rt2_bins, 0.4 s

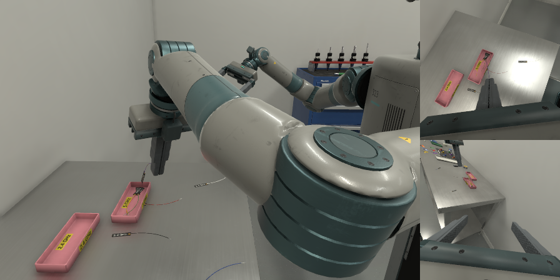R 530 -459 180, 67 56 -49, 72 -65 25, 128. L 664 103 131, 23 -32 -92, -84 -54 -2, 0. Camera 528 682 425, 3 -93 -36, -100 -3 0

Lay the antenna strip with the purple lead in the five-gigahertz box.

0 128 128 128 128 128 128 0 169 124 127 127 109 60 246
